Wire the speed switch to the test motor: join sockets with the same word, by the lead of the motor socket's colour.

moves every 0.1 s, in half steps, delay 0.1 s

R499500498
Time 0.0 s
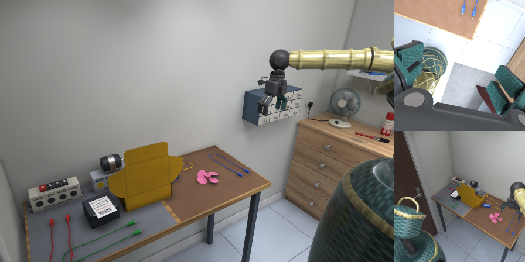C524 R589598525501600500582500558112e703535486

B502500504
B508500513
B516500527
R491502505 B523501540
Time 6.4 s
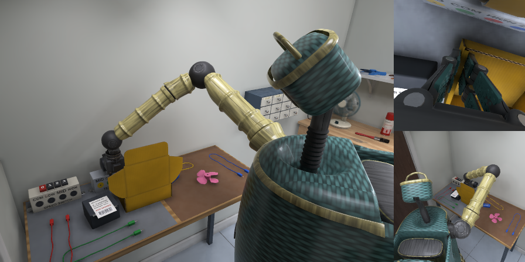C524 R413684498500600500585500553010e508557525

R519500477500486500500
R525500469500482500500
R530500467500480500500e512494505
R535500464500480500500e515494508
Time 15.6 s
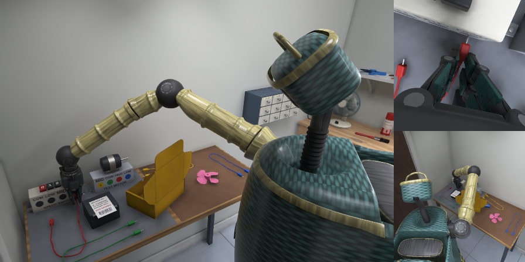C524 R371690480493599511583500555013e477572497

R490498516
R490498516501500502500e502510508
R490498516
R489498517
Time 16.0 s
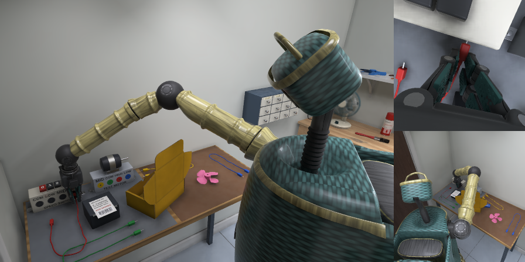C524 R370690482493599510583500555013e477573498

hold
hold
R494498510
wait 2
R499500503
R503500496
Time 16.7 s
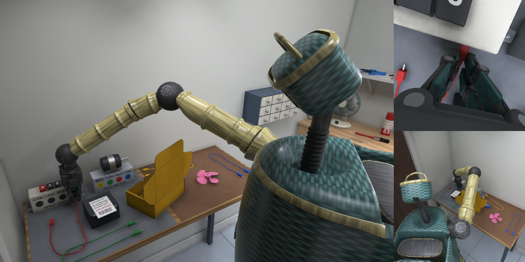C524 R370690482493599510583500555013e477574498

hold
R504498498
hold
hold
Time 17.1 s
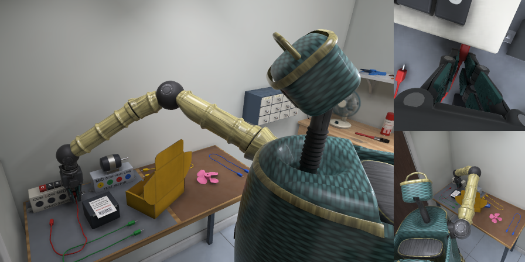C524 R370690482492599510583501556013e477573498

R502498499500500500500 B500500500
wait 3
R500498500500500500500
hold
hold
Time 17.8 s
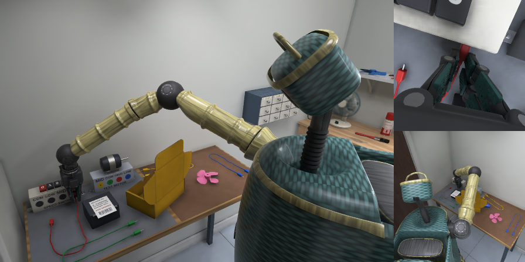C524 R370690482492599510583501556013e477573498

hold
R500500500500500500521
hold
hold
hold
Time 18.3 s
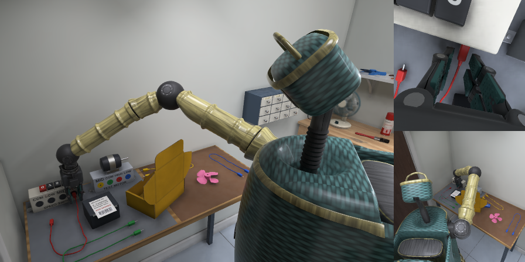C524 R370690483492599510583501556034e477573498

R501492497
R504468494502500499500
R508440494502498499500
R522418500502488499500e534448518
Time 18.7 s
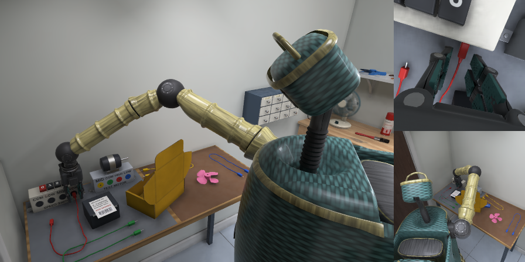C524 R370686482493599510583500556034e477571498

R539414511500476500500
R565438530500470500500
R585468544499466498500
R594490551499464498500e584476581
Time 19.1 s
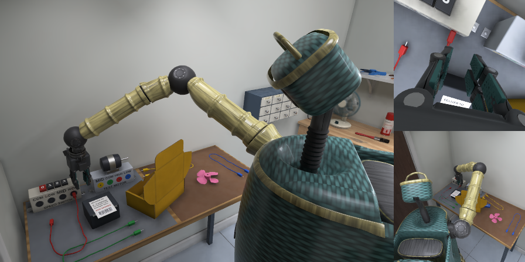C524 R381671486490599510572500570034e488559505

R594498551499464498500e587488581
R592502552499464498500e583494574
R588500549499462498500e585496569
R587500547501462497500e586500566
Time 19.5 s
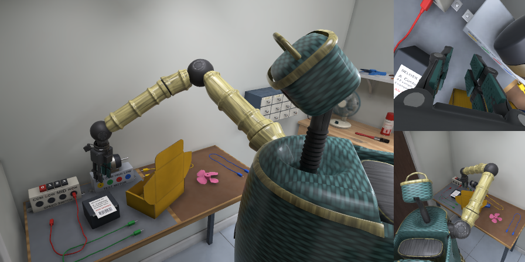C524 R403670499488599505546501589034e511554526

R585500548501462497500e587506564
R582500550501464497500e587510561
R581502553502464499500e590514557
R578500559500462500500e591522555
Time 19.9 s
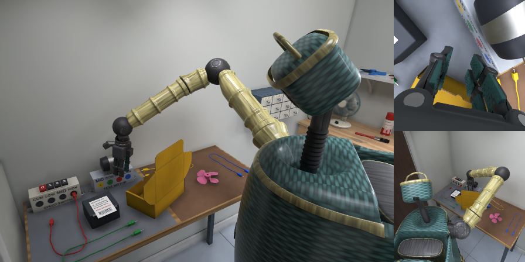C524 R421670510487599503520500598034e531556539

R573500568499462498500e592528552
R569500577501464497500e588534549
R563502583501464497500e585536544
R562512585501464497500e584542540
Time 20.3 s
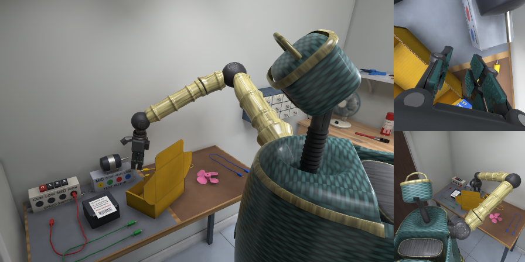C524 R435670524488599499495500600034e546561548

R559522580502466499500e574546534
R548538567502472499500e557542527
R535546552502478499500
R523542531502484499500
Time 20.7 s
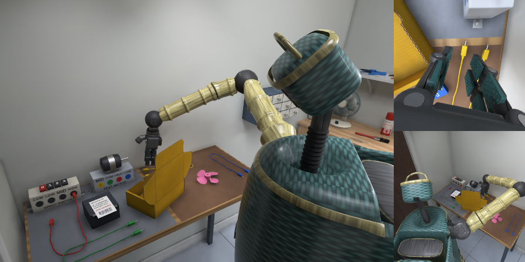C524 R447678541489599496470500595034e563573556

R513530516502490499500
R507514505
R503504501500498500500
hold
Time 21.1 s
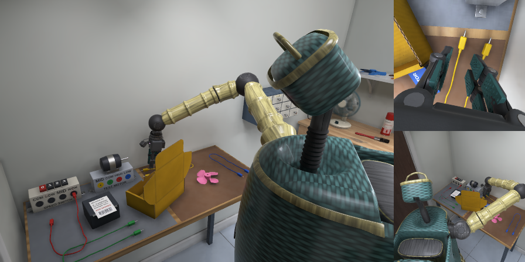C524 R449682544489599496466500594034e564575557

hold
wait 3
R498496496
hold
R501498497
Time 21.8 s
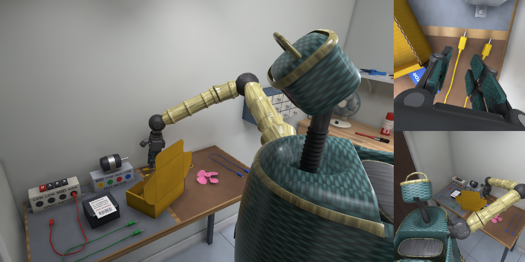C524 R449682544489599496465500594034e564575557

hold
R500500500500500500490
R496514497
R491536496500498500500
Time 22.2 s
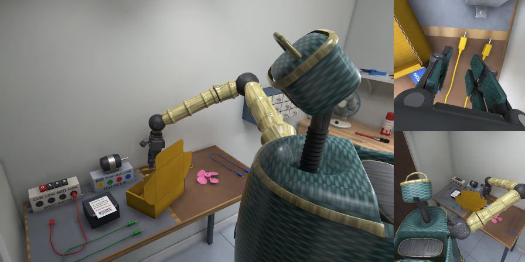C524 R449682544489599496465500594031e564575557

R490556498e471520501
R493564499502498499500e471524501
R497554499500498500500
R499536498
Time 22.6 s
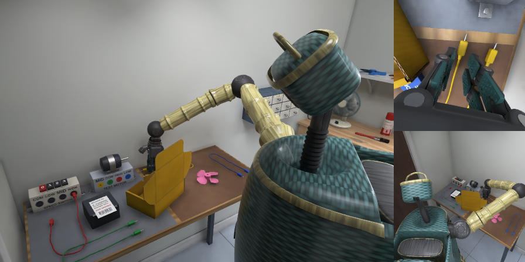C524 R447693543490599496464500593024e558578557

R501518497
R501506497
hold
R499502498500500500476
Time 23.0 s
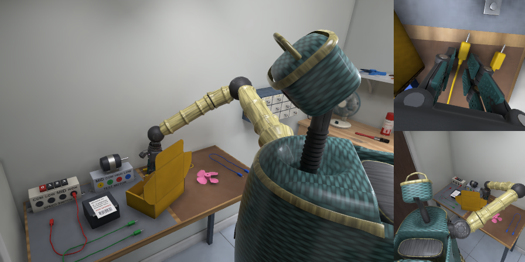C524 R447698543489599496463500593024e557580557

hold
hold
hold
hold
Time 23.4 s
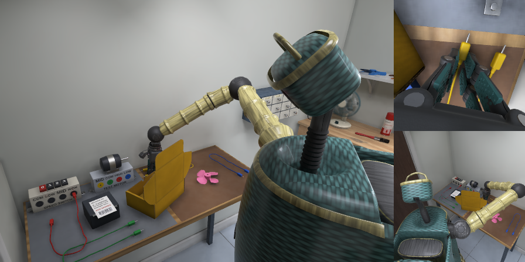C524 R447698543490599496463500593013e557580557

hold
R498474496500502500500
R498444492500506500500
R494416480500516500500e517466494
R490408463500524500500e511460490
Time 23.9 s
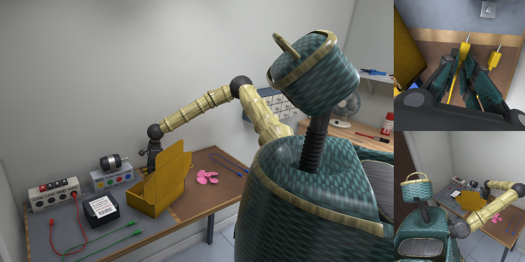C524 R447693543489599496465500594013e558577557

R478420439500528500500e486452482
R468444420500530500500e459450474
R457468407500532500500e436454468
R448484403500534500500e422458461
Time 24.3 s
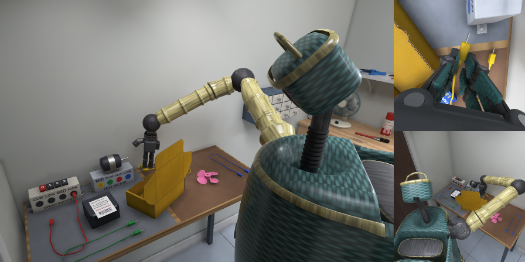C524 R443676531488599498485500599013e556567553

R439490408500534500500e409462454
R431494414498536501500e404466448
R424496422498536501500e405472446
R421494428498536501500e405478441
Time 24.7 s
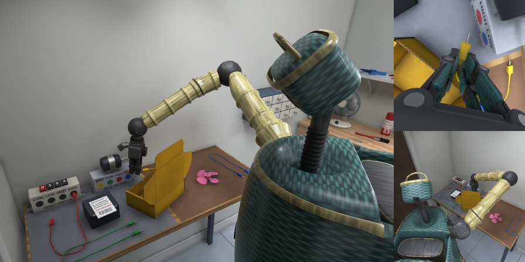C524 R428674509489599502515499599013e532557540

R419496429498538501500e405482438
R418496432501538502500e408486435
R416496433501536502500e411492431
R414498434501536502500e413496428
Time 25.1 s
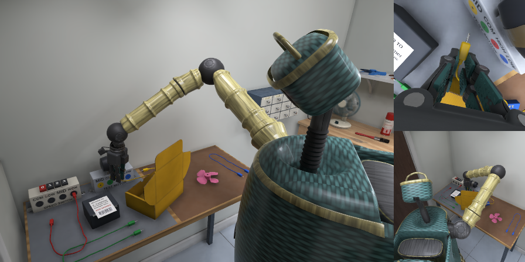C524 R410673494490599506542499591013e511554525

R411500436499536503500e412504426
R410504438499534503500e417510426
R410506443501534502500e419520425
R409510445501534502500e421528424
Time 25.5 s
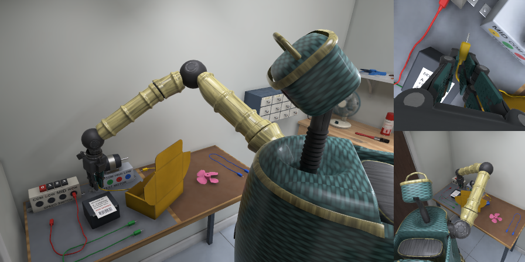C524 R391674480491599508565499576013e492557508

R409524450501530502500e423540425
R413536457501528502500e426552430
R434552471501522502500
R454558485499516503500
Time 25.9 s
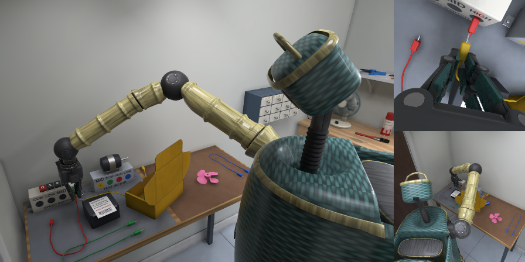C524 R374679471494599510579499561013e479565496

R476552497499508503500
R488538504
R497520504501500502500
R501506502
